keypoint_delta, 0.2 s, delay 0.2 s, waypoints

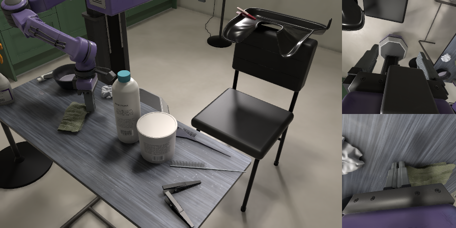R -280 675 885, -1 100 -9, -1 -9 -100, 4. L 149 385 1206, 0 100 0, -62 0 -78, 94. Camera 1430, 0 62 78, 100 -1 0

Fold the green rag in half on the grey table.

R491486499499500498499501507 L500500500
